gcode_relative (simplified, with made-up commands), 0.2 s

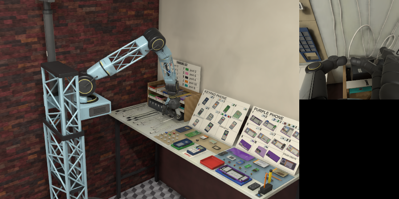R 770 -17 57, 20 10 -97, 2 99 11, 7, tips 0 -18 159, 30 98 175, 0 13 161, -30 106 172. Camera -784 -1840 1063, 55 76 -34, 81 -58 1

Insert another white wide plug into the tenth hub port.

G91 G1 X5.5 Y10.5 Z2.0 A-1.1 B-0.3 C4.9 S0.0
M100 (index) 0.0 -1.7 0.3
M100 (middle) 0.0 -0.9 -0.7
M100 (ring) 0.0 0.5 -0.9
